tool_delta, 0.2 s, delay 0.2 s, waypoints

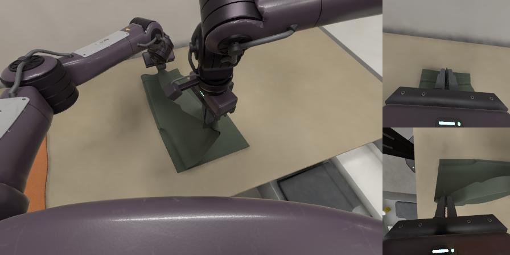R 44 396 257, 0 100 0, -52 0 86, 4. L -143 537 621, -23 77 60, 93 0 36, 6. Base. Head 0 60. Camera 830, 0 87 49, 100 0 0

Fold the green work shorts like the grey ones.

R498500500500500500496 L500502500499500500501 B500499500 E499500
